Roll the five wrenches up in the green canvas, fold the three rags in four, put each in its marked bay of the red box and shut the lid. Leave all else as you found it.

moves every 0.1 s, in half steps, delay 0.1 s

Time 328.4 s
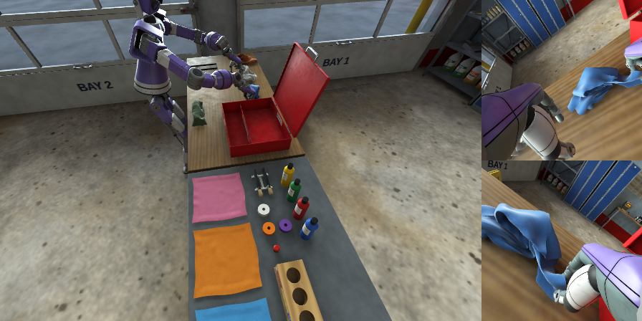C550 R513714575500600500598500518000t516541622i517554623m506544568r490540561e433644525 L488685627490599498402490482024t515481624i515426626m506457574r490460566e419641680

Rm500500497
Rt501514495i502486494m500500497r500501498
Rr500501498
Rm500501498
Rr500501499
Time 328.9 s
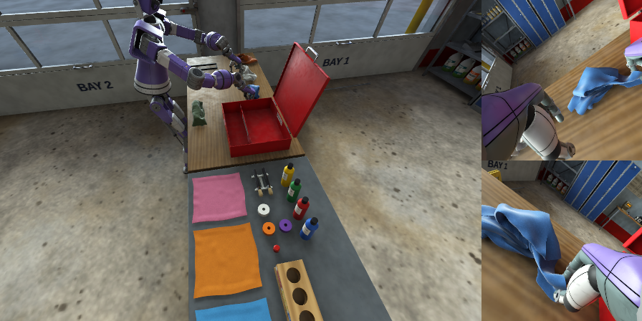C550 R513714575500600500598500518000t516541623i518554624m506544564r490542557e433644525 L488685627490599498402490482024t515481624i515426626m506457574r490460566e419641680

Rt501514494m500501499r500501499
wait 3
R500484504 L492496510501500497500
R498466508 L485492521501500495500
R496458509 L481490526501500495500
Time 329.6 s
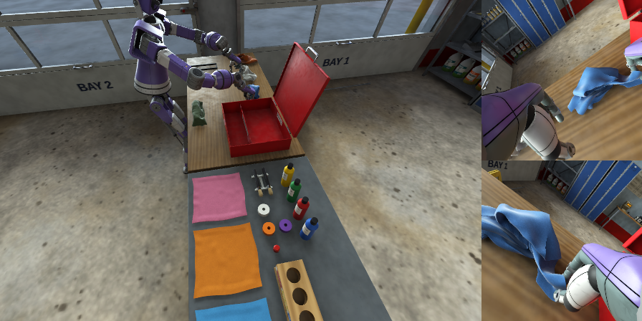C550 R513713576500600500598500518000t516541622i518554624m506545563r490543556e433643525 L487685627491600499402491482024t515481624i515426626m506457574r490460566e418641682

R496462509 L481490526500500496500
R497462511 L481490526500500496500
R497462511 L481492526502500496500
R498462508 L482492525502500496500
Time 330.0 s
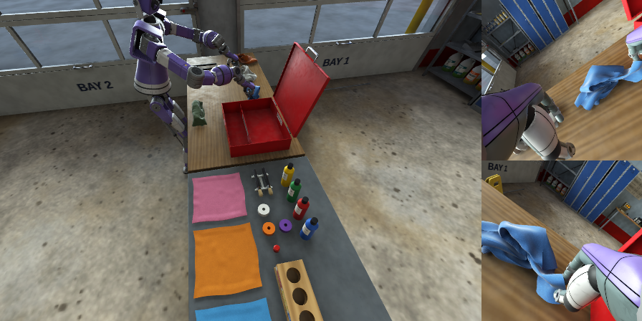C550 R512704578501600500598499518000t516541622i518554624m506545563r490543556e434640523 L483682633495600499402495482024t515481624i515426626m506457574r490460566e414642689

R497462507 L481492523500500496500
R496460509e507478496 L482492525500500496500
R495460510 L482492525501502495500
R489452513 L482492520501504490500
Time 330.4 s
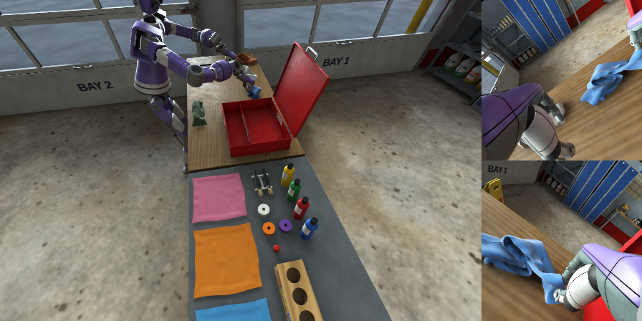C550 R512695580500600500598500518000t516541622i518554624m506545563r490543556e435637522 L479681639499600500402499482024t515481624i515426626m506457574r490460566e410642695

R483446515499500503500 L480494514502506487500
R480438514 L479492512501508486500
R479438515 L479492512501510486500
R477440516 L479494512501510486500
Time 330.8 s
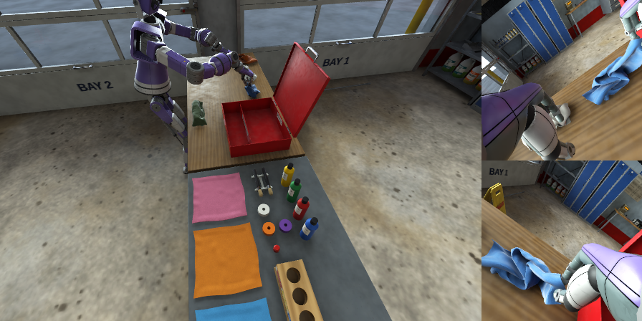C550 R509685582500600500598500518000t516541622i518554624m506545563r490543556e436632520 L476679642507600501401507486024t515481624i515426626m506457574r490460566e404642701

R479440515 L481494511501508486500
R479442515e507472496 L481494511501508486500
R479440515 L479494512501508486500e471494529
R479440515 L480494514501508486500
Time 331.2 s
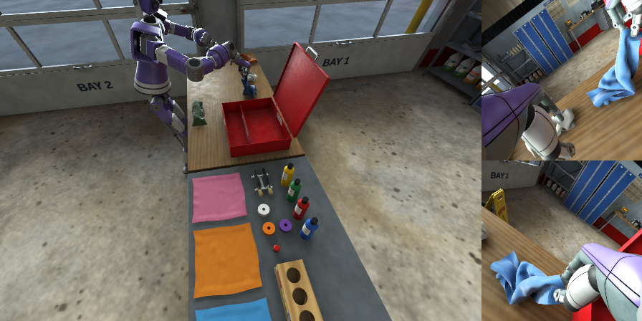C550 R503670586500600500598500518000t516542622i518554624m506545563r490543556e437627519 L471677645519598501402519493024t515481624i515426626m506457574r490460566e397643707

R480440517 L482490513502508485500
R480440517t501513495 L481494511502508485500
R479440515 L481496511501508486500
R477442512 L487496506498508485500
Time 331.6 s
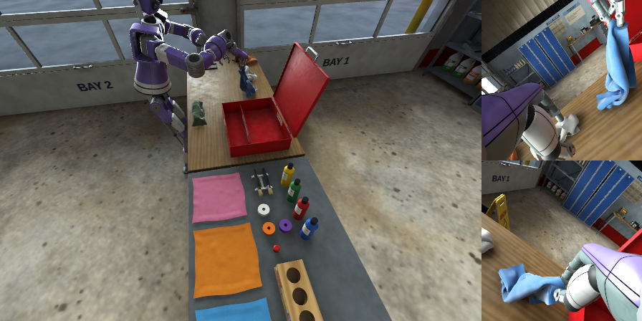C550 R499659589500600500598500518000t516542622i518554624m506545563r490543556e438622520 L468675647530596501404530499024t515481624i515426626m506457574r490460566e390642713

R476438507 L493496500498508485500
R477438505 L495496496498508485500
R478440506e504468502 L497498495498508485500
R478440506e504466502 L497498495498508485500
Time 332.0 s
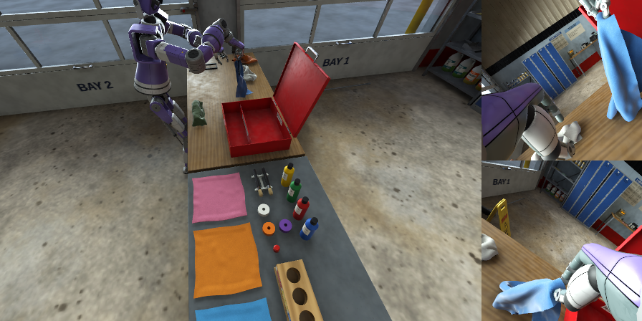C550 R494645591500600500598500518000t516542622i518554624m506545563r490543556e439616520 L465674648540591498409541505024t515481624i515426626m506457574r490460566e384642716

R477440505i502486494e503468505 L496496498498508485500
R475440506 L496496498498508485500
R476438507 L497496495500508484500
R478440506t501513495 L497500495500508484500
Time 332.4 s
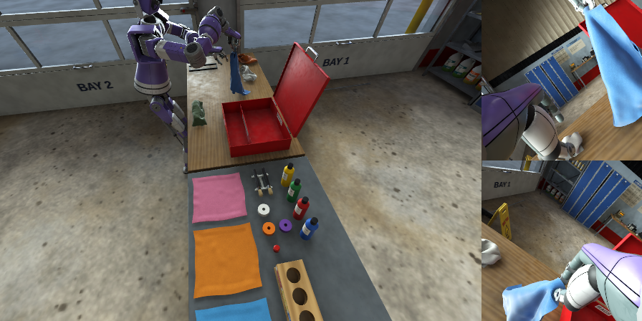C550 R489632592500600500598500518000t516542622i519553624m506545563r490543556e440609521 L465673647550586494414551510024t515481624i515426626m506457574r490460566e379643717

R479442503 L498498497498508485500
R488464503i500486494
R496490500
L500500500
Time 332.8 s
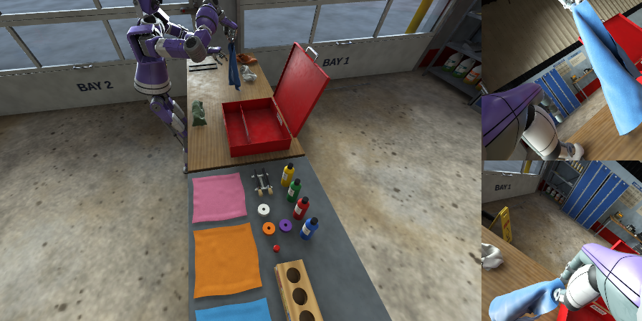C550 R484619593500600500598500518000t516542622i519553624m506545563r490543556e441604524 L465673646559580490421560514024t515481624i515426626m506457574r490460566e376645718

Rt502514495i502485494
hold
hold
Rt503515494i503485493
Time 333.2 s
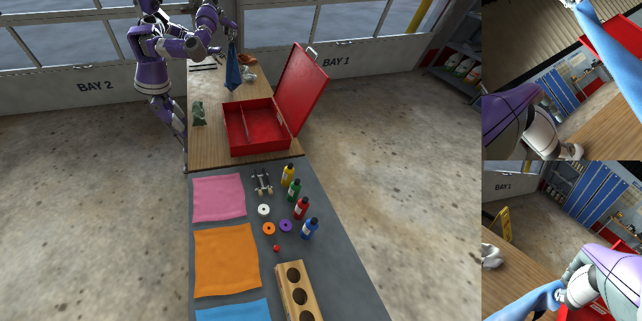C550 R484619593500600500598501518000t514542623i517553624m506545563r490543556e441604524 L465673646559580490421560514024t515481624i515426626m506457574r490460566e376645718

hold
hold
hold
hold
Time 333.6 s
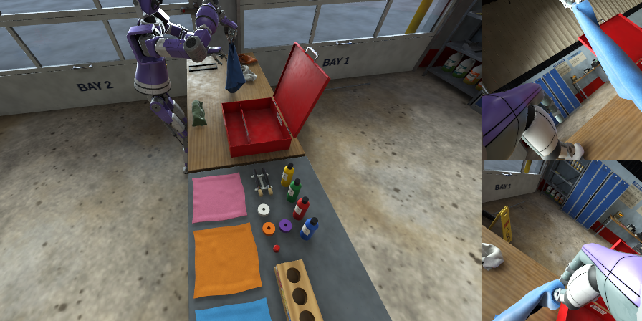C550 R484619593499600500598501518000t515542623i518553624m506545563r490543556e441604524 L465673646559580490421560514024t515481624i515426626m506457574r490460566e376645718

hold
hold
hold
hold
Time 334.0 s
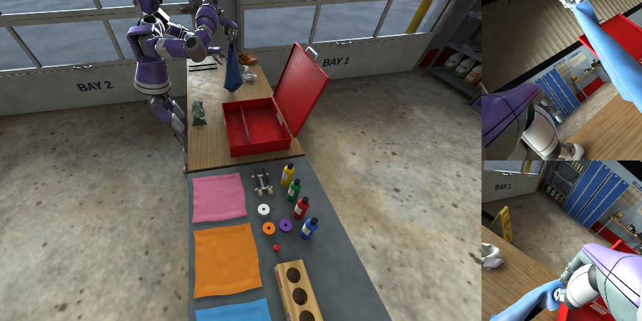C550 R484619593499600500598501518000t516542623i518553624m506545563r490543556e441604524 L465673646559580490421560514024t515481624i515426626m506457574r490460566e376645718

hold
hold
hold
hold
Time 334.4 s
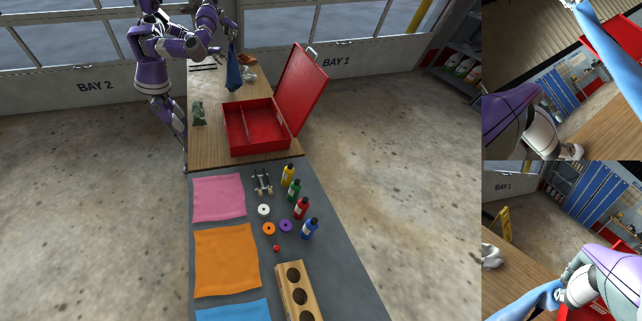C550 R484619593499600500598501518000t516542623i518553624m506545563r490543556e441604524 L465673646559580490421560514024t515481624i515426626m506457574r490460566e376645718

hold
hold
hold
hold
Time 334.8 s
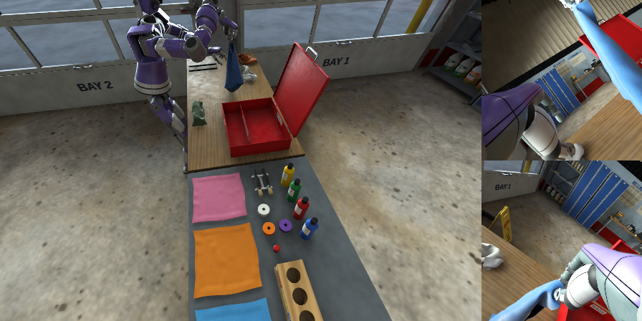C550 R484619593499600500598501518000t516542623i518553624m506545563r490543556e441604524 L465673646559580490421560514024t515481624i515426626m506457574r490460566e376645718

hold
hold
hold
hold
